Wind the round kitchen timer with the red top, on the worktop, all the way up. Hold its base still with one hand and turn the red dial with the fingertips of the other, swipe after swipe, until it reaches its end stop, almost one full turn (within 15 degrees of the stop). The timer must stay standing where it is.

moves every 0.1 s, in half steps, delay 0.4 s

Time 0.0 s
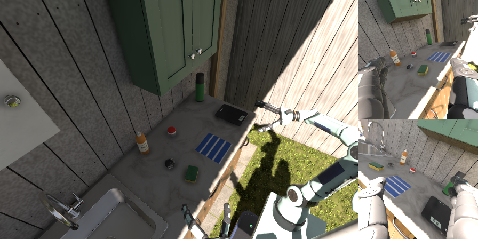C546 R616706445402511516512467594153t500408677i515590678m485590678e685669350 L520701311486511598597521511152t500592677i515409678m485409678e572721170

hold
R500496500 L500498500
R500490500e500490500 L500490500e500490500
R500478500e500478500 L500478500e500478500
R500468500e500466500 L500468500e500466500
R500460500e500460500 L500460500e500460500
R500452500e499456497 L500452500e501454503
R500446500e501456496 L502446501e501452503
R500450500e501458498 L500450500e501454503
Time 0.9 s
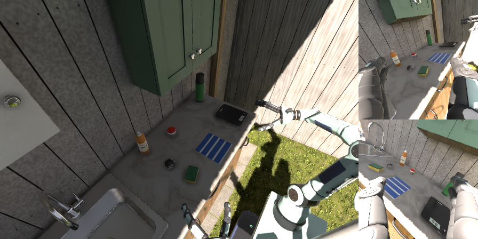C546 R616703445402511516512467594153t500408677i515590678m485590678e685667350 L520698311486511598597521511152t500592677i515409678m485409678e572718170

R500456500e500458500 L500456500e500458500
R500460500e500458500 L500458500e500460500
R500460500e500458500 L500460500e498460499
R500460500e500458500 L500458500e500458500
R500456500e500458500 L500456500e500458500
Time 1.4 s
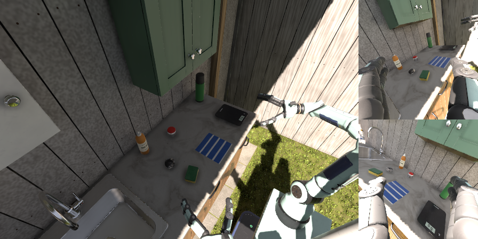C546 R616690445402511516512467594153t500408677i515590678m485590678e685656349 L520685311486511598597521511152t500592677i515409678m485409678e572707170

R500458500e500458500 L500458500e500458500
R500458500e500458500 L500458500e500458500
R500460500e500458500 L500460500e500460500
R500458500e500458500 L500458500e500458500
R500458500e500458500 L500458500e500458500
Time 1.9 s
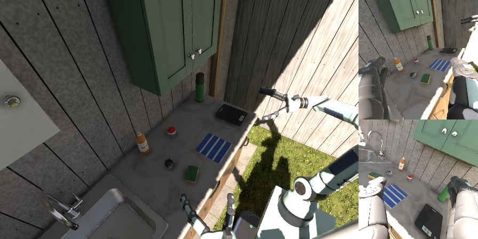C546 R616680445402511516512467594153t500408677i515590678m485590678e685645349 L520675311486511598597521511152t500592677i515409678m485409678e572695170

R500458500e500458500 L500458500e500458500
R500460500e500458500 L500460500e500460500
R500458500e500458500 L500458500e500458500
R500458500e500458500 L500458500e500458500
R500458500e500458500 L500458500e500458500
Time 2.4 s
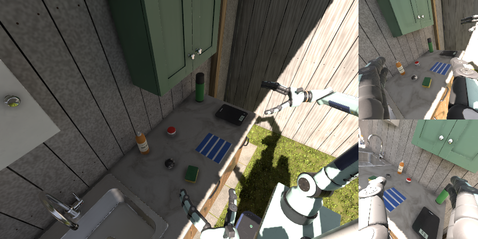C546 R616668445402511516512467594153t500408677i515590678m485590678e685634349 L520663311486511598597521511152t500592677i515409678m485409678e572684170

R500460500e500458500 L500460500e498460499
R500464500e501458503 L500464500e498462499
R500470500e499458504 L500470500e498464496
R500478500e499468504 L500478500e499474497
hold
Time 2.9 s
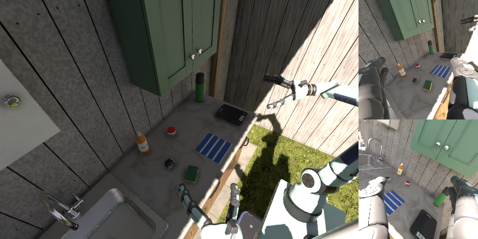C546 R616658445402511516512467594153t500408677i515590678m485590678e685623349 L520653311486511598597521511152t500592677i515409678m485409678e572673170

hold
hold
hold
hold
hold
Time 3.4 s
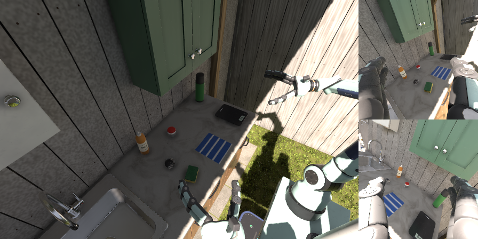C546 R616651445402511516512467594153t500408677i515590678m485590678e685614350 L520647311486511598597521511152t500592677i515409678m485409678e572666169

Le485512497
Le474522495
Le472526496
Le473524497
Le471524498
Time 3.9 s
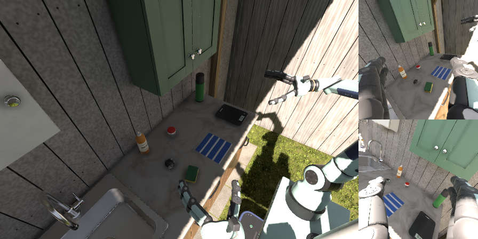C546 R616651445402511516512467594153t500408677i515590678m485590678e685614350 L520647311486511598597521511152t500592677i515409678m485409678e572666170

Le471526498
Le470524502
Le471526500
Le469528499
Le468528501
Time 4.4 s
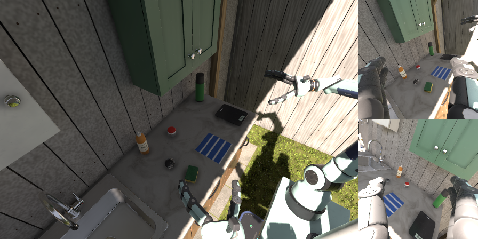C546 R616651445402511516512467594153t500408677i515590678m485590678e685614350 L520646311486511598597521511152t500592677i515409678m485409678e565672168

Rt500501500i500499500m500499500 L499500502e468524505
R492502502498500499500t500505500i500495500m500495500 L497504508e478512505
R482508502497502498500t500508500i500492500m500492500 L495508516500498500500e491494506
R467518503494504494500t500510500i500491500m500491500 L490520530499496502500e502474508
R453528503491506492500t500510500i500490500m500490500 L486530543499492502500e507458514
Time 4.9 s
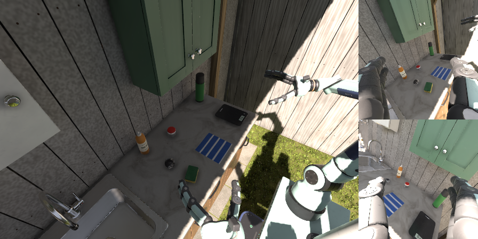C546 R616651445402511516512467594153t500408677i515590678m485590678e685614350 L520647311486511598597521511152t500592677i515409678m485409678e556680168

R436536504490506489500t500509500i500490500m500490500 L482540557498490503500e512436522
R424542503489508488500t500507499i500490499m500490499 L480546568498490503500
R424540503487510487500t500505499i500490499m500490499 L480546568499490504500
R430536502489510488500t500506500i500490500m500490500 L483542563501490503500
R435532501490508489500t500507500i500489500m500489500 L485538557501490503500
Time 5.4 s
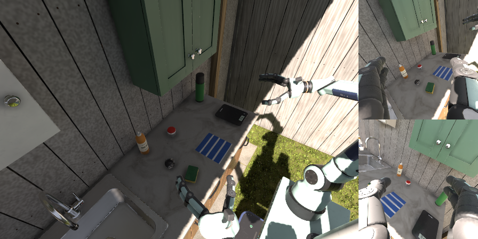C546 R608656446403517518513471595133t500422677i515577679m485577679e684614350 L517652319483512598597522515152t500592677i515409678m485409678e554676171

R438532500490508489500t500508500i500489500m500489500 L486536555498490503500
R440530501489508491500t500508500i500495500m500495500 L486536555498492503500e534396587
R441528500489508491500t500508500i500495500m500495500 L485534552499492502500e529402595
R438530500490508489500t500508500i500496500m500496500 L486536555501492503500e522412602
R435530501492510490500t500500501 L485536557501490503500e514422611
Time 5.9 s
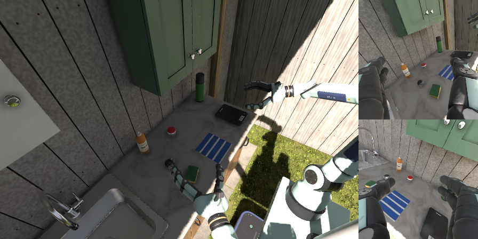C546 R589666446407529522517479596106t500432677i515560678m485560678e681613352 L512663335474512596594525522152t500592677i515409678m485409678e559652183

R434530502492510490500t500511500i500488500m500488500 L483538558498490503500e509434615
R433532500490510489500t500500499i500499500m500499500 L483538558498490503500
R433532500490510489500t500503499i500502500m500502500 L483538558499490502500
R432532499489510491500 L482538560501492503500
R447524501493508493500 L487530546499494504500
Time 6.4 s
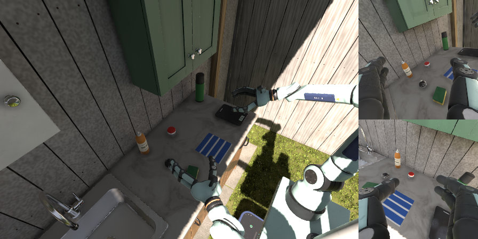C546 R572674446412539526522486596090t500441677i515553678m485553678e678613358 L508672350467513593592527529152t500592677i515409678m485409678e564628209

R468514501496504495500 L493518529499496502500
R482506498498502496500 L497508515500496500500
R483504496498504499500 L498508511
R484508502498504499500 L496510514499498502500e496498524
R484508502498502496500 L497508515499498502500e494500520
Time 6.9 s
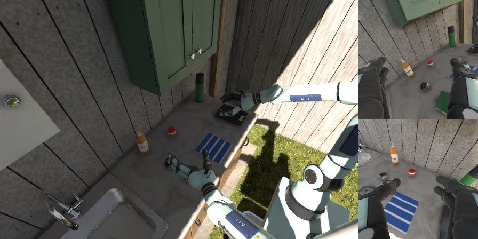C546 R557682447417548529529492595086t500445676i515553678m485553678e675615370 L503682364460513591589530534152t500592677i515409678m485409678e565616240

R486506500498502496500 L495508511
R485508497 L497508512500498500500
R484508499498502499500 L497508515
R486508500497502498500 L497508515500498500500
R486506500498502496500 L497510512499498502500e495500523
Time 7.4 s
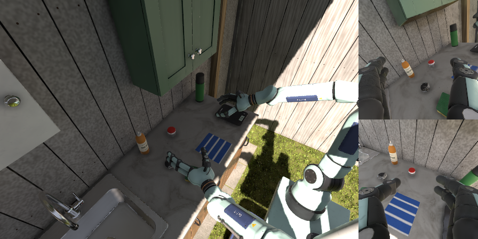C546 R553684446419551530531493595086t500445676i515553678m485553678e674616374 L502684367458513590588531536152t500592677i515409678m485409678e565615247

R484506499498502496500 L497508512499496502500e494502520
R484506499498504499500 L496508514e496502521
R486506500 L497508515e495502523
R484506499498502499500 L496508514500498500500e495502523
R483508501497502498500 L496510514e495502523
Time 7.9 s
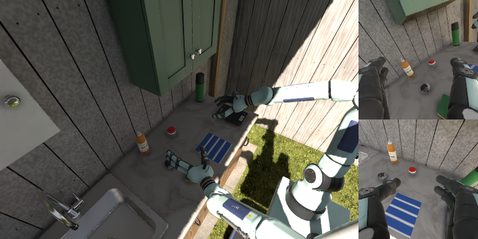C546 R549686446421553530532494595086t500445676i515553678m485553678e674617380 L501686371457513589587531538152t500592677i515409678m485409678e564615254

R483508501497502498500 L496510514500498500500e496504521
R484508502497504498500 L496508514e496504521
R484506499 L498508513499498502500e496502521
R484506499499502497500e489504514 L497510512e494502520
R486508500498502496500e489506514 L496510514500496500500e493504522
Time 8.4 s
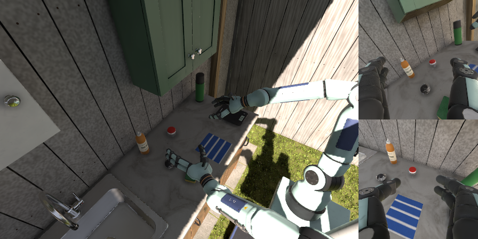C546 R544688446422555531534496594086t500445676i515553678m485553678e672619385 L500689375455514588586531539152t500592677i515409678m485409678e563615260

R484508502498504496500e487506513 L495510516e493504522
R484508499 L496508514499498502500
R484508499498502499500 L497508512499498502500
R486508500497504498500 L496508514
R477510502498506496500 L493514522500496500500
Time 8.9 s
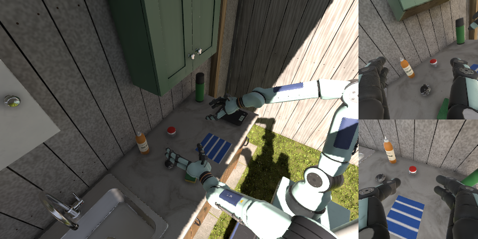C546 R540690446424557531536497593086t500445676i515553678m485553678e669620389 L499691378453514587585532541152t500592677i515409678m485409678e562616265

R461518501496506495500 L490524534499494502500
R450526501494508494500e452516531 L489528543499494502500
R447528504493508493500e446518532 L487532546499494502500
R434532502492510490500e429524532 L483538558499492504500
R416542500490514489500e403532535 L478550574498488503500
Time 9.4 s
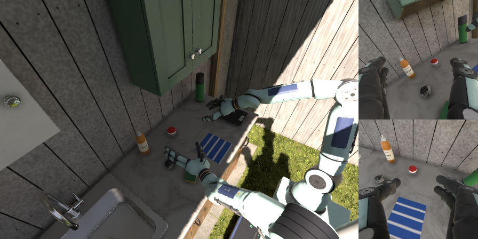C546 R535693446427560533539498592086t500445676i515553678m485553678e664621391 L497694383451514586584533543152t500592677i515409678m485409678e561617272

R404554504490518486500 L472560584498486503500
R404558509490518486500 L472562584498486503500
R406556508492518487500 L472562580497486505500
R408558509492518487500 L472560580497486505500e516568604
R415562514492518487500 L470562576498488503500e514572595
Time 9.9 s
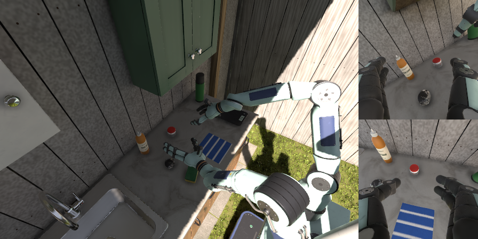C546 R517703446436569534548501588086t500445676i515553678m485553678e646627400 L492705399444514582580535549152t500592677i515409678m485409678e560624293

R421564515493518488500 L469562570498488503500
R433560516494516491500 L468556560498488503500
R442556515494514491500 L471550552498490503500
R457552518495512492500 L473544542499492502500
R467546517497510493500 L477538532497492501500
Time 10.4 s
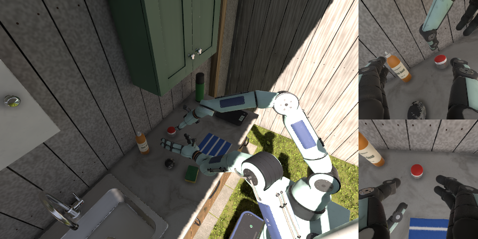C546 R495717449450578536561502580086t500445676i515553678m485553678e615643405 L484720418435514575573539556152t500592677i515409678m485409678e562640321

R480532513499506497500 L482526520
R487518508499504497500 L490516512499496502500
R497508505 L492506505
R499504502
L500498500
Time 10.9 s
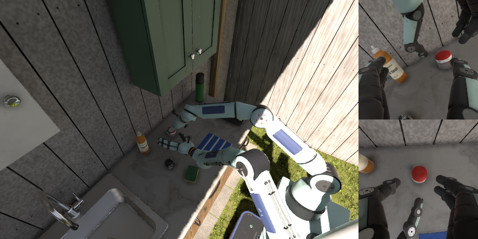C546 R481733454462585537570500571086t500445676i515553678m485553678e593661403 L476734431429514569567542561152t500592677i515409678m485409678e563657336

hold
hold
R495512504
R492528509t500502500i500498500m500498500
R490544515498502499500t500505500i500495500m500495500
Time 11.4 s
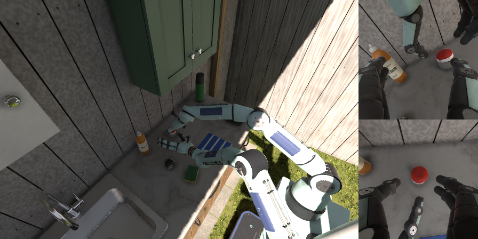C546 R480735454463585538571500570086t500445676i515553678m485553678e590665402 L475735432428514568566543562152t500592677i515409678m485409678e563660338

R489550517497502498500t500505500
R485552516497500498500t500505500i500495500m500495500 L499504502
R482548517i500498500m500498500 L498508506
R484542518t500510499i500492499m500492499 L497512512
R487536516500500500500t500501500i500499500m500499500 L496512517
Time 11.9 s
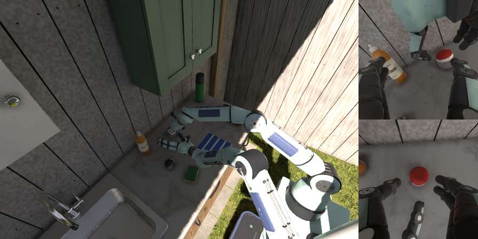C546 R479742457464586537572500569080t500448676i515550678m485550678e588669403 L475735432428514568566543562152t500592677i515409678m485409678e563660338

R491524511 L494514520
R493516507t500501501i500499501m500499501 L493512522
Rt500506500i500494500m500494500 L491508521
Rt500510500i500490500m500490500 L491506521
Rt500501500i500499500m500499500 L490502520e501518510
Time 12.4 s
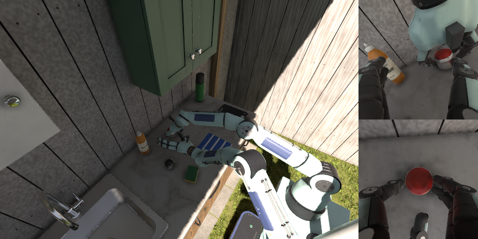C546 R475753461465587536572500570067t500455676i515544678m485544678e581683403 L474738435428514568566543562152t500592677i515409678m485409678e562663340

Rt500506499i500495499m500495499 L492502516e502514508
R500500500t500515497i500489498m500489498 L495500511e499510504
Rt500524494i500482496m500482496 L496500507e499506502
Rm500482496
Rt500524493i500481496m500480496
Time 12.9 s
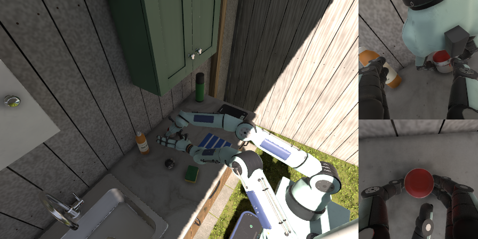C546 R474754462465586536572500570059t500459677i515540678m485540678e580686402 L471740441428514568566543562152t500592677i515409678m485409678e561669343

hold
hold
L491498503
L481498504
L479500496
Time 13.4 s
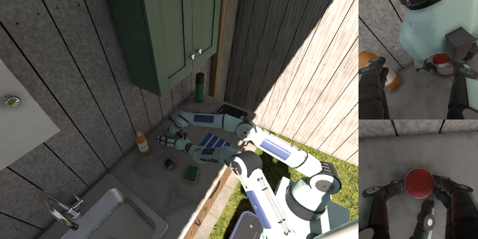C546 R474754462465586536572500570053t500462676i515537678m485538678e580686402 L471740442428514568566542562152t500592677i515409678m485409678e561670343

L484502485
L480502480500500500500
L477502480t500496502
L473500483
L474500485t500495502
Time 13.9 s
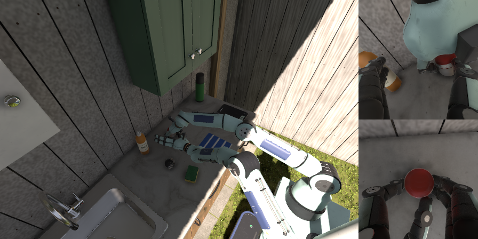C546 R474754462465586536572500570053t500462676i515537678m485538678e580686402 L468739442428514568566542562152t500595675i515409678m485409678e559671343

L481500485t500495502
L495500485
L518498498t500496502
L536498514t500499500
L540500531t500502499e539510521
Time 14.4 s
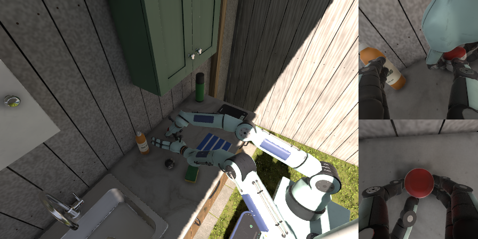C546 R474754462465586536572500570053t500462676i515537678m485538678e580687402 L463740437429514569568542561152t500594676i515409678m485409678e554669340

L531500537
L510500528
L491498511
L481500492
L482500484
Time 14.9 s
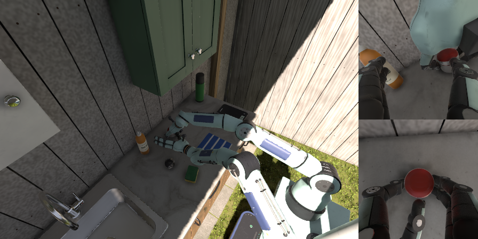C546 R474754462465586536572500570053t500462676i515537678m485538678e580686402 L469740440428514568567542562152t500591677i515409678m485409678e558669341

L480502480
L478502479t500497502
L474502481t500496502
L474500485
L481500485t500496502
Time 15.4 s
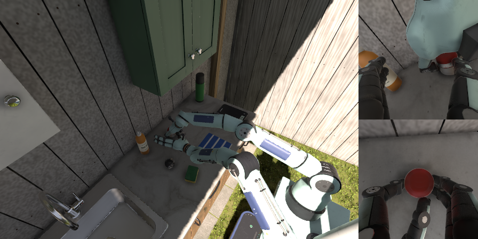C546 R474754462465586536572500570053t500462676i515537678m485538678e580687402 L467739441429514569567542561152t500595675i515409678m485409678e559670342

L495500485t500495502
L518500498
L536500514t500499500
L540500531t500502499
L529498536
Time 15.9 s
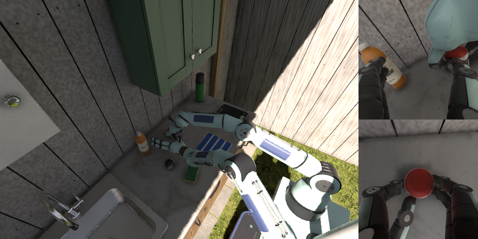C546 R474754462465586536572500570053t500462676i515537678m485538678e580687402 L463740437429514569567542561152t500592677i515409678m485409678e554669339

L509500527t500502499
L489500510
L481500492
L482500484e493496496
L480500480
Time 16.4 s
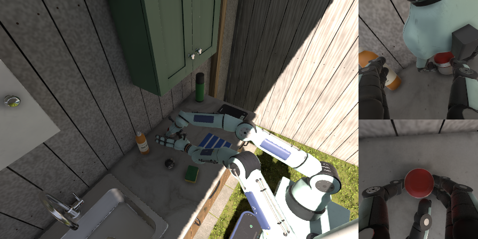C546 R474754462465586536572500570053t500462676i515537678m485538678e580686402 L470740442428514568566542562152t500591677i515409678m485409678e559670342

L478500479t500497502
L474502481t500496502
L475500486t500495502
L483500486t500495502
L495500485
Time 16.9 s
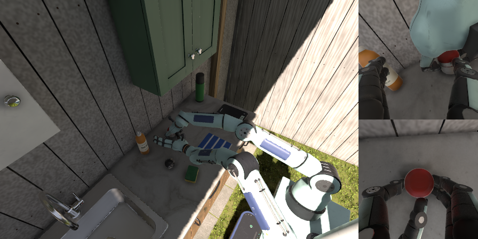C546 R474754462465586536572500570053t500462676i515537678m485538678e580686402 L466739440428514568567542561152t500595675i515409678m485409678e558670342

L517500496t500495502
L536500514t500499500
L540500531t500502499
L531498537
L510500528
